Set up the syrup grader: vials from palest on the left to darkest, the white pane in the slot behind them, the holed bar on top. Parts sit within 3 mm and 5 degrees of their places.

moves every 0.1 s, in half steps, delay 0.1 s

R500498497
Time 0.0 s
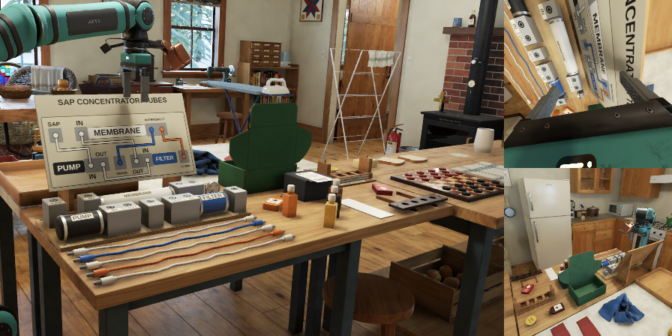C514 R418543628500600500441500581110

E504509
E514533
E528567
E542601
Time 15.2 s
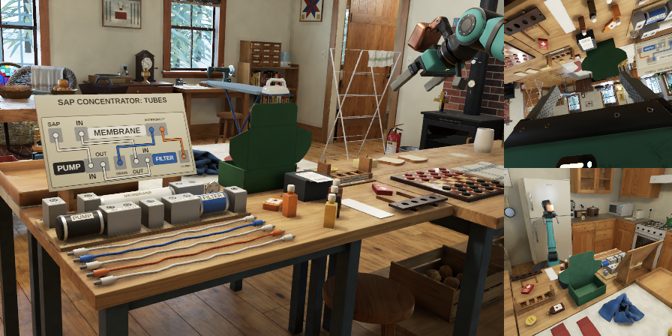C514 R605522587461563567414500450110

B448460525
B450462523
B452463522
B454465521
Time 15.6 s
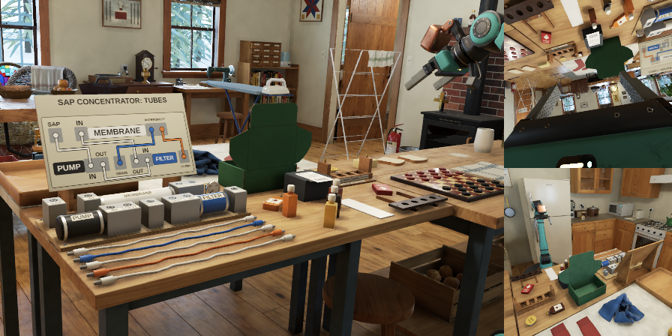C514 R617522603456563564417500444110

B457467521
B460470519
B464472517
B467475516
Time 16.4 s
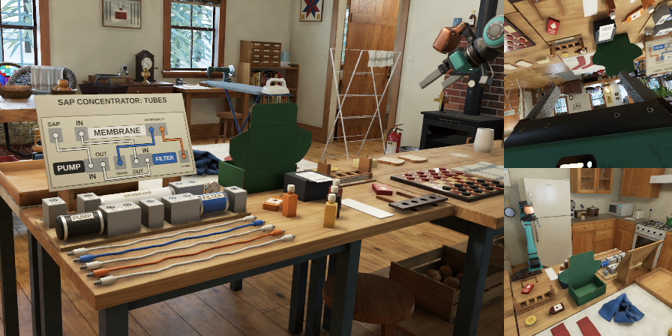C514 R632522625450563560423500436110

B484488507
B488491506
B492494504
B496497502
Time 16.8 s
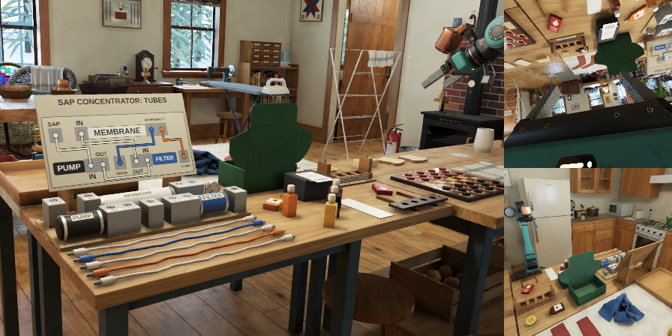C514 R635522630449563559425500434110

hold
hold
hold
hold
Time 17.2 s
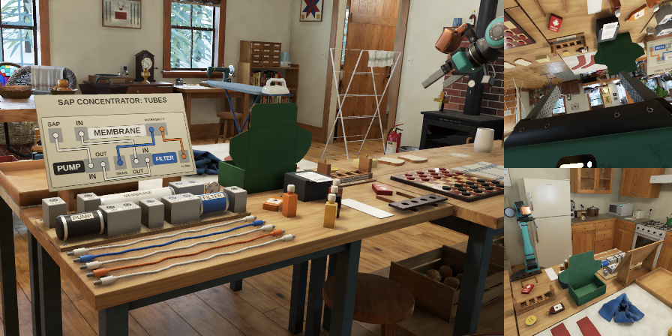C514 R635522630449563559425500434110

R493506499496506502460
R486516495490514505460
R471528491485526508460
R462536486480534509471
R455542483476538512500
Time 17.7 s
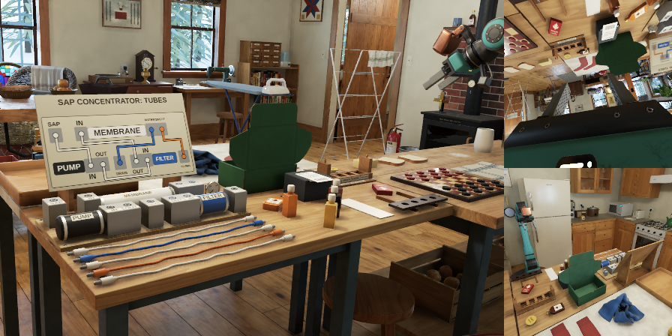C514 R633524630451564559421496439062

R454544483475540512500
R452546482476542513500
R451546481475542514500
R452546480475542513500
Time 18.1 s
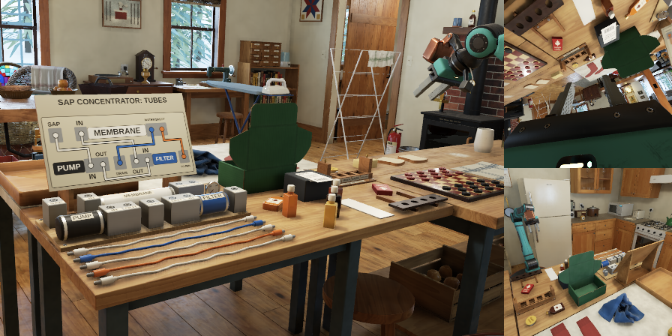C514 R626531627460569560410484459052

R452546480473542513500
R450546478473542513500
R452546478474542512500
R451546478474540512500
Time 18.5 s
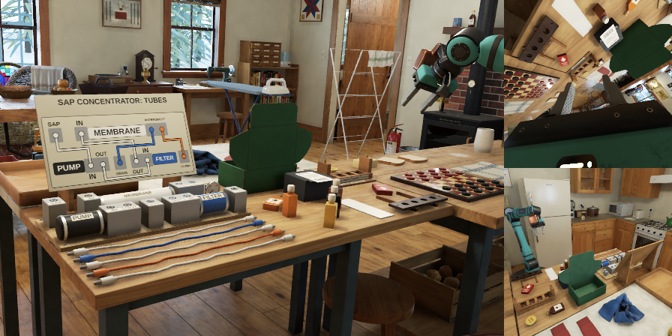C514 R618538623469575558405473485052

R452546477475540512500
R451546477474542513500
R451546478475542513500
R451546477473542513500
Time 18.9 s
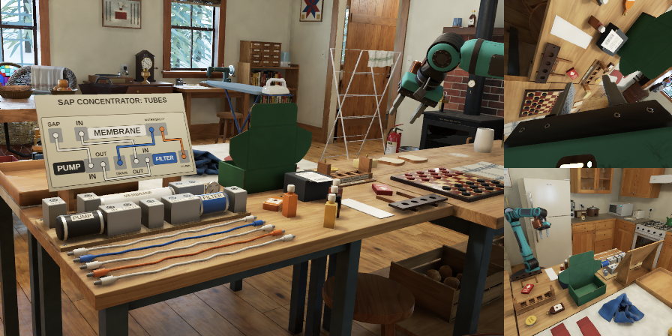C514 R610546619477581554407466511052

R451546477474540511500
R450544476474540511500
R451544475474542511500
R450544476475542513500
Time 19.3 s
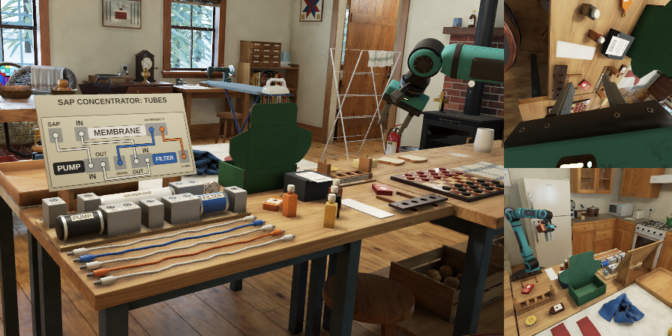C514 R601554616483587546415463537052

R451544476473542514500
R449544475474540514500
R449544475474540512500
R449544475474542512500
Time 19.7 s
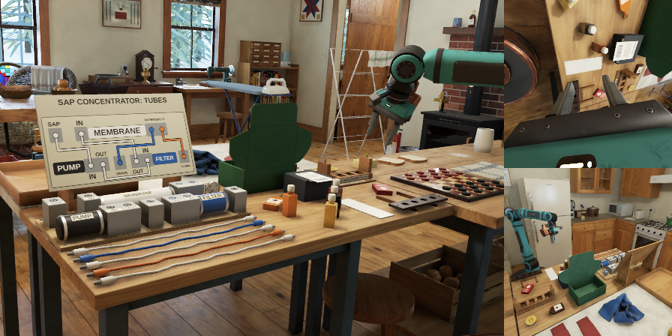C514 R593561612486592537429465561052

R449544474474542511500
R449544474474542512500
R449544474473540512500
R448542473474540514500
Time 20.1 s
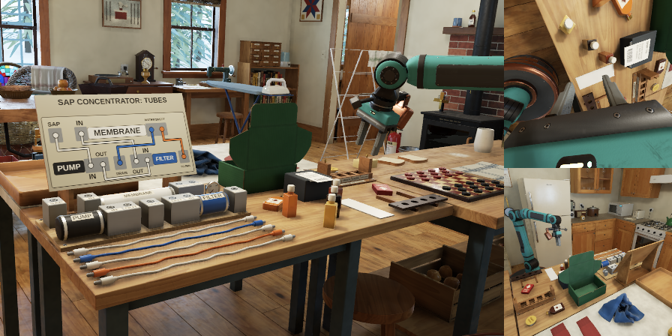C514 R584569608487596527448471580052

R448542474474542513500
R448542473474542512500
R447542475473542513500
R447542475475540513500
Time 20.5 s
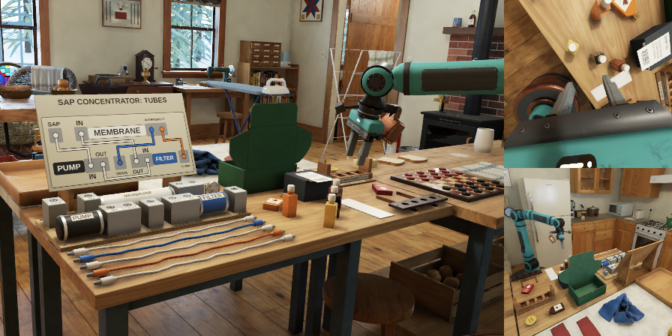C514 R575576604486598516470480593052

R450544475476542515500
R453546477479542514500
R460548481482544516500
R467550486487542519500
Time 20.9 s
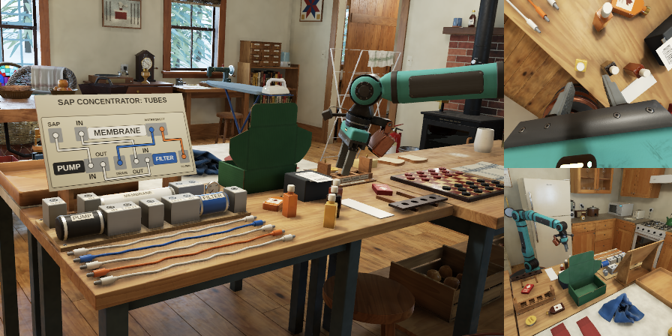C514 R567583600481598507494492600052

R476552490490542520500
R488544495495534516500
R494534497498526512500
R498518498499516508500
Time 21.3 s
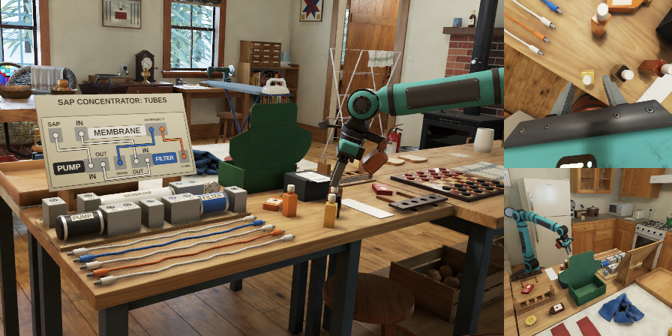C514 R562592598473596506518499598052

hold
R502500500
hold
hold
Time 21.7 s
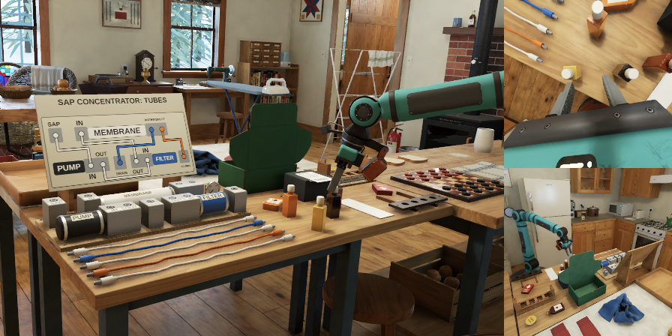C514 R561595598470595508525500597052

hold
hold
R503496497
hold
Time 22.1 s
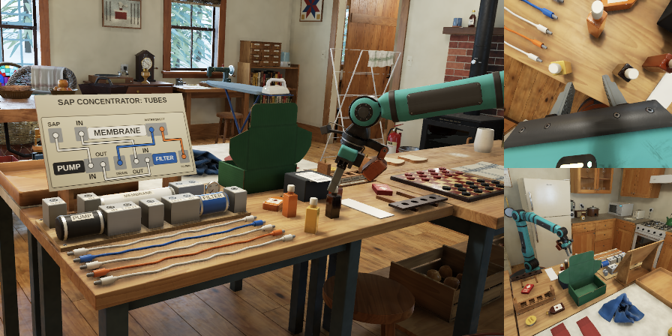C514 R561595598470595508525500597052

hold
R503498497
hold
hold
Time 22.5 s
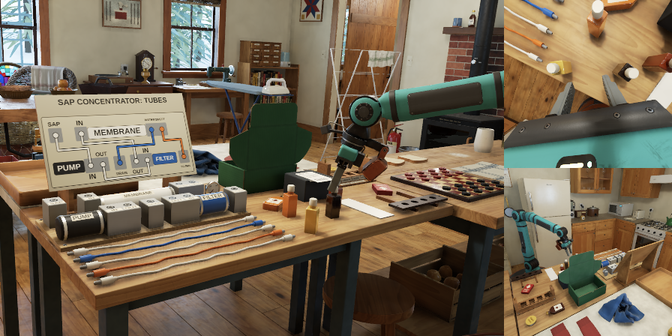C514 R562595598470595508525500597052

hold
hold
R499496496500490500500
R494496493500482500500
R489496488500468498500
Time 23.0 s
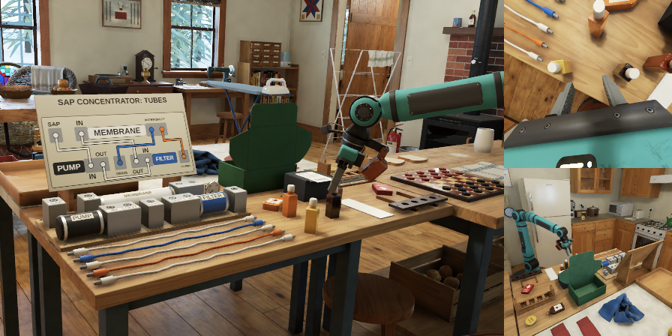C514 R561595597470595507523500597052

R486496485502460498500
R485496482502452498500
R484496482502450500500
R483496481500448500500
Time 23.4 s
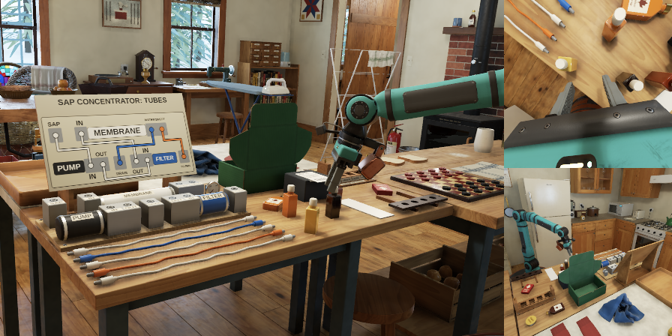C514 R559594595470595501501499600052

R483496481500448498500
R482496482500448498500
R483496481500448498500
R485496480500448498500
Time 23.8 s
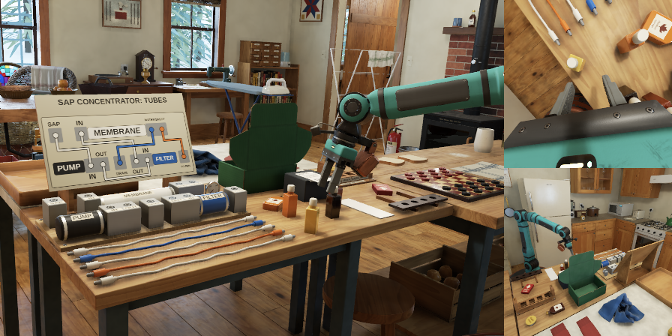C514 R556594592472596493472499596052

R486496480501448498500
R484496482501448498500
R487496482501448498500
R485496482501448498500
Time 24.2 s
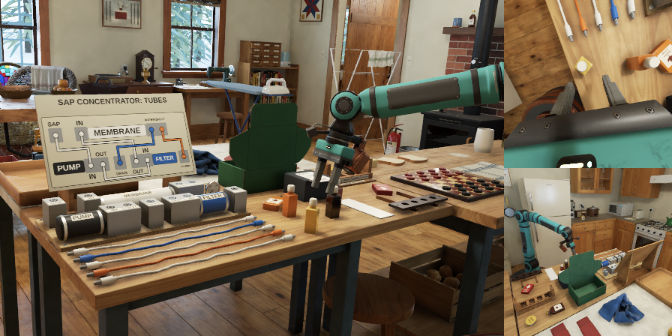C514 R553594589477596486445499584052

R486496482500448500500
R486496483500448500500
R486496483500448500500
R487496482501450499500
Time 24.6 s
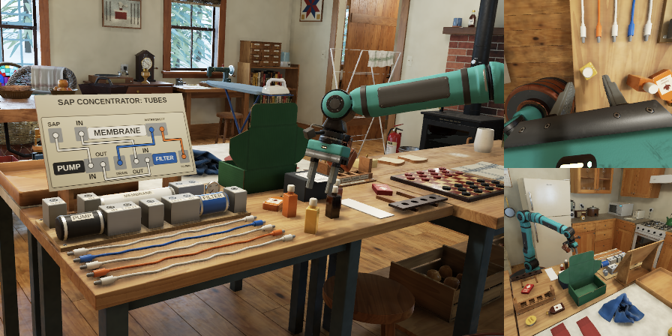C514 R550594587482596480423499564052

R487500483500450497500
R488516486502458499500
R491536489502466499500
R497560493500480500500
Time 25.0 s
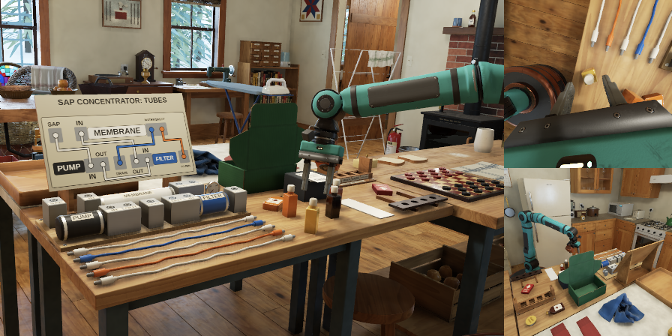C514 R548595584489597477409500541052

R500570496
R502566499
R502554499
R502532499
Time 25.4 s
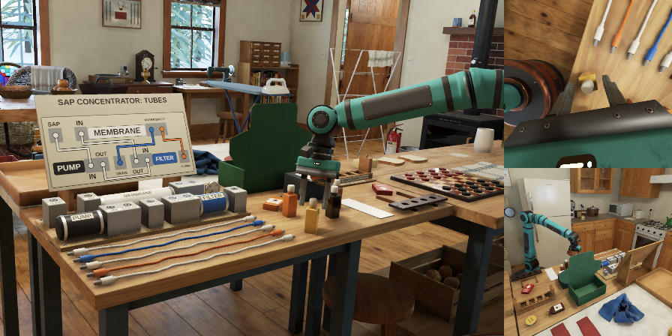C514 R547606584491597476407500535052

hold
hold
hold
hold
R502498499500500500460
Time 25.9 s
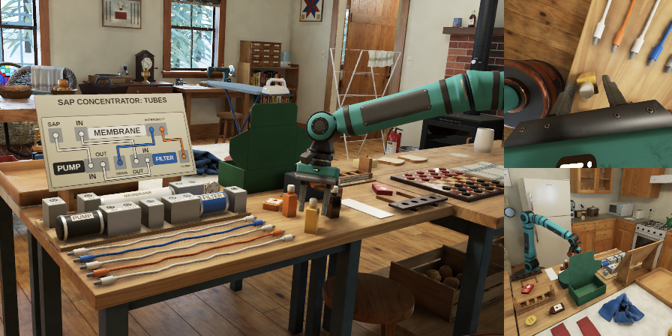C514 R547609584491597476407500536052

R502498499500500500460
R502498499500500500462
hold
R504486499
R504464499
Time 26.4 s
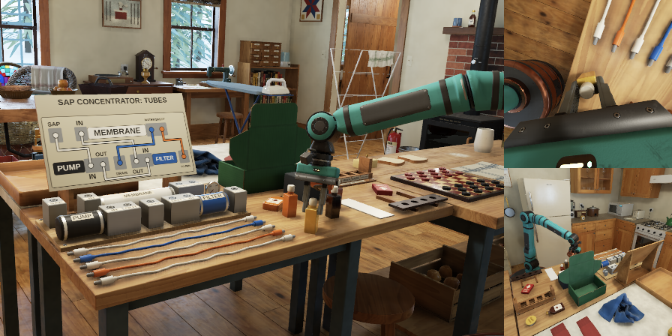C514 R547609584491597476407500536031

R502430499500502500500
R502398499500504500500
R503376507500508500500
R509366522500512500500
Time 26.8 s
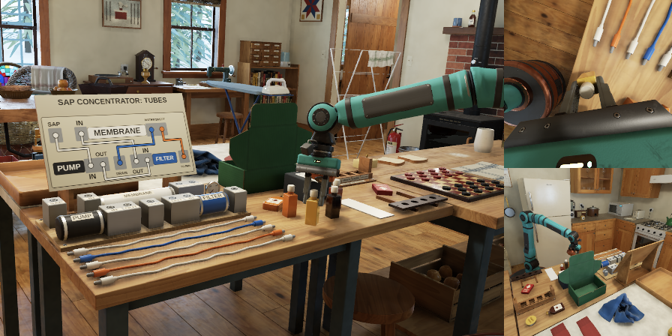C514 R547601584491597476407500536031

R516378550500516500500
R524402581500516500500
R532434609500516500500
R536462625500516500500
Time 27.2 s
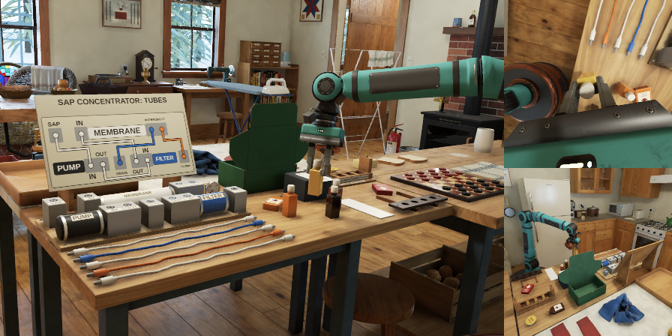C514 R549581590489597477410500543031

R538482631500516500500
R539492636502514499500
R538496637502514499500
R540498637502514499500
